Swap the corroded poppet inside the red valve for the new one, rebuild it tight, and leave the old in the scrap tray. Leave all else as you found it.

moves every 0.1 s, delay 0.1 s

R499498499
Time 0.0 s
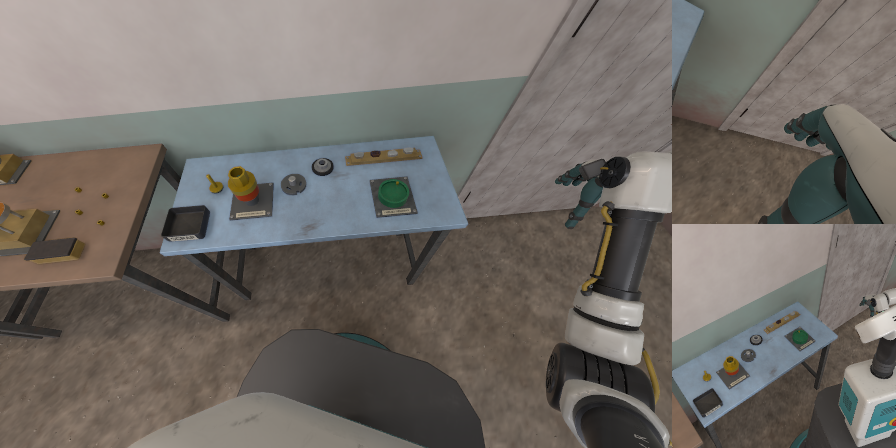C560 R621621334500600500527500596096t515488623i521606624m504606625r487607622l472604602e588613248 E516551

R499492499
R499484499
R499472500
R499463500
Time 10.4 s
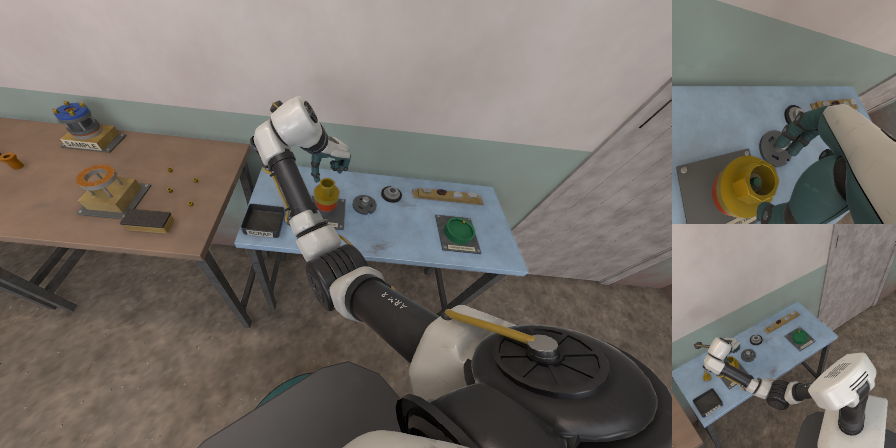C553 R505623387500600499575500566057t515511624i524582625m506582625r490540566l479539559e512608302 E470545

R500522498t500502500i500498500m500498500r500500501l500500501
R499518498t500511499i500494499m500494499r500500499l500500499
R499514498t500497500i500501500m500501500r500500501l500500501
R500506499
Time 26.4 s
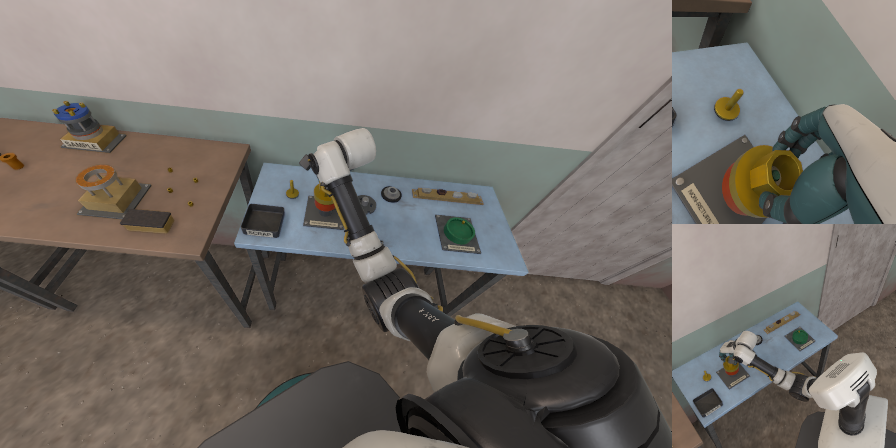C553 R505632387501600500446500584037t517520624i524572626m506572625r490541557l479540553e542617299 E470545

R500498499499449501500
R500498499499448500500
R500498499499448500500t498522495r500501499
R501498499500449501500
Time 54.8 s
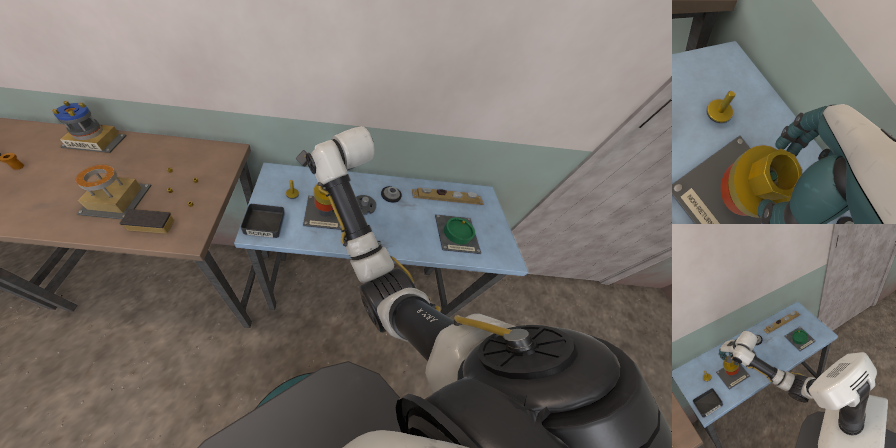C553 R505631387499600500498500600053t515513624i524581625m507580626r490540566l478539560e530619295 E470545

R499499499500536499500
R499499499500517499500
hold
hold
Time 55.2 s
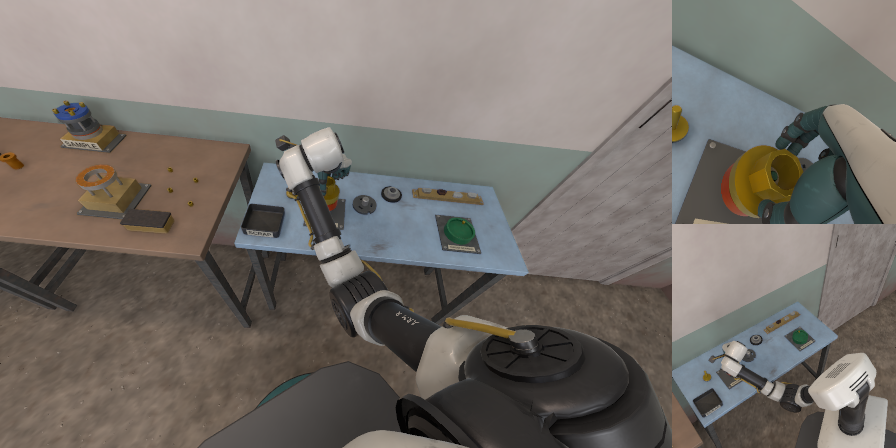C553 R506631387499600500530500595053t515513624i524581625m507580626r490540566l478539560e522617295 E470545

Rt500503500i500498500m500497500
R499498498499499499500t500505500i500495500m500494500
Rt500505500i500495500
R499498499500498500500t500504500i500495500m500494500
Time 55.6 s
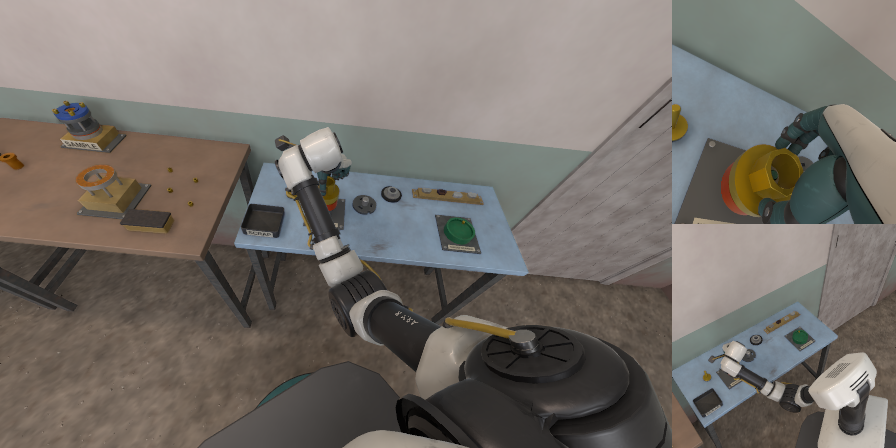C553 R505631386500600500530500595046t515516624i524577625m507576626r490540566l478539560e522617295 E470545

R500498499500497500500t500504500i500495500m500499500
R500498499500495500500t500504500i500499500
R499498498500488500500t500502500i500498500m500497499
R499498498500478500500t500510498i500494499m500493498r500500498l501500498
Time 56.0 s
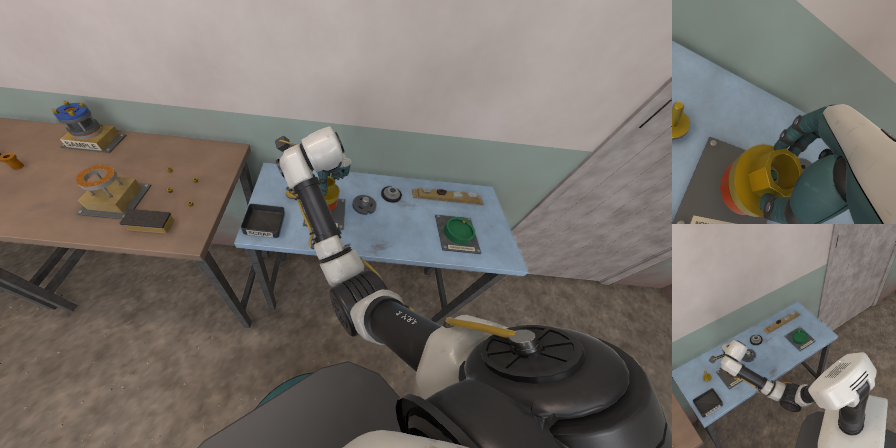C553 R505631387500600499520501598041t516519625i524576626m507575626r490540566l478539560e524618295 E470545

R500499499500465500500t500518496i499489498m499489497r500500497
R500498499500454501500t500520495i499487497m499488496l501500497
R500498499500449501500t500521495i499487497r500500497
R500498499500449501500r500500497l501500498
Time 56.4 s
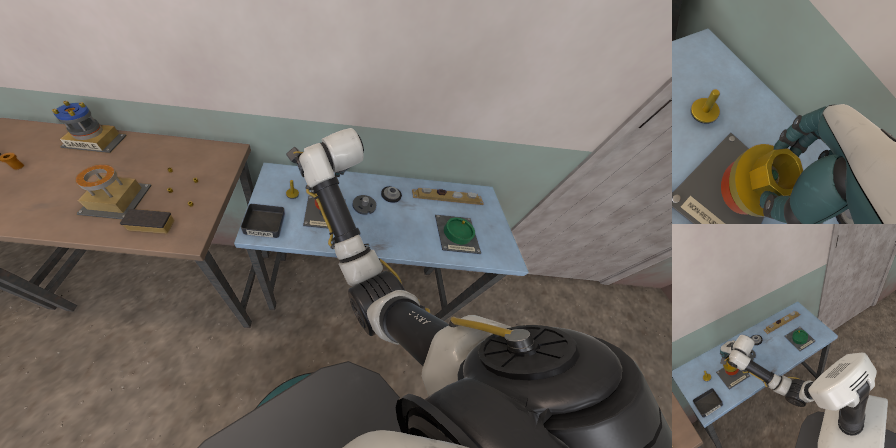C553 R505631387500600499470501596038t516521624i524574625m506573625r490540563l479539557e539618298 E470545

R500498498500449501500m500489497l500500498
R500498499500448501500t499521495i499488498r500500497l500500498
R500498499500449501500
R500498499500449501500r500501497l500501498
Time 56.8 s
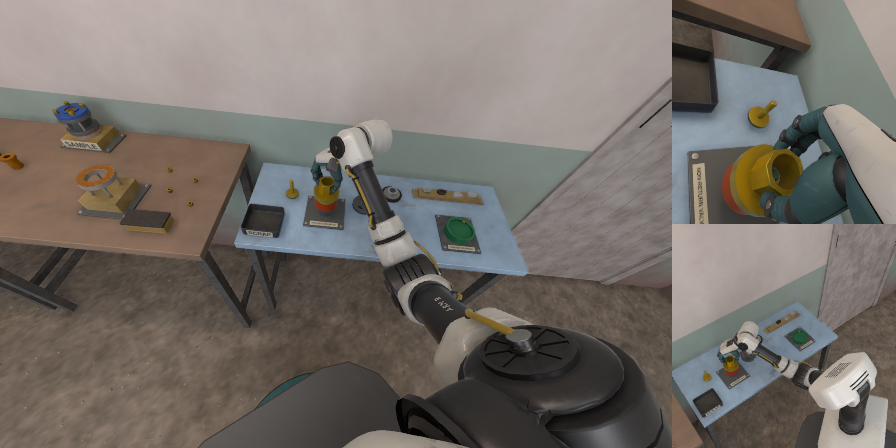C553 R505631387501600499414501551038t516520624i524574625m506573625r490540560l479539554e549610308 E470545

R500498499500449501500
R500498499500450500500
R500497499500455500500t499518496i499490498m501491498r500501499l500501498
R500497499500462500500t499515497i499491498r500501499
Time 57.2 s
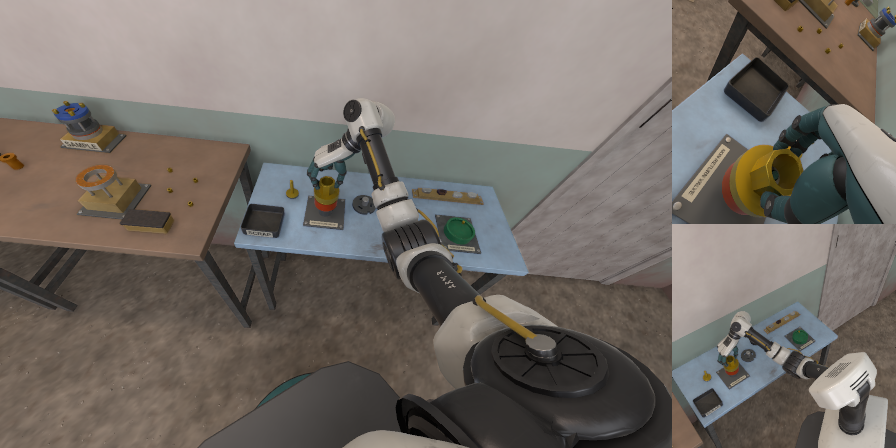C553 R505631387501600499402501481038t516520624i524574625m506573625r490541557l478540553e540596320 E470545

R500496498501468501500t499514497m500492498r500501499
R500493498501480501500r500501499l500501499
R500491498500492500500t500517496i499490498m500491497r500501499
R500491498t501519496i498490498m500490497r499501499
